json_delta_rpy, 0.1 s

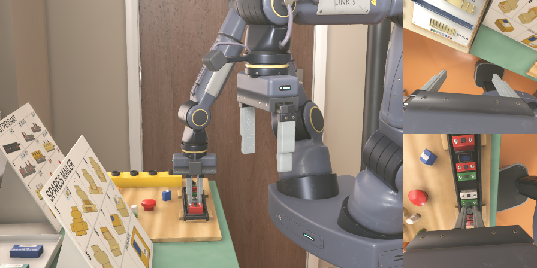R 344 -230 50, 0 0 -100, -95 30 0, 13. L 449 370 317, 0 0 -100, 0 -100 0, 110. Base. Camera 841 1131 523, -35 -92 -20, -93 36 0

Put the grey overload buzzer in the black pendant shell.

{"right": {"position": {"x": -0.8, "y": -0.2, "z": 2.9}, "grip": 0.00}, "left": {"position": {"x": 0.4, "y": -0.4, "z": -0.1}}}
